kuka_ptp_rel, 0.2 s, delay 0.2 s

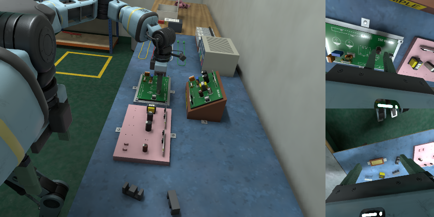R joints 125 47 -69 137 -67 103 -86, 317 -181 221, 0 0 -100, 0 100 0, 110. L joints 126 68 -109 101 -89 78 32, 488 413 44, 0 0 -100, -1 -100 0, 22. Torso joints 393. Base. Camera 499 -446 545, 2 81 -59, 99 5 9

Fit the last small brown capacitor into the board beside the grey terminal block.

L: PTP_REL {A1 0.54, A2 -3.82, A3 -0.51, A4 3.59, A5 0.00, A6 -0.69, A7 7.30}
L: GRIP(24.7)
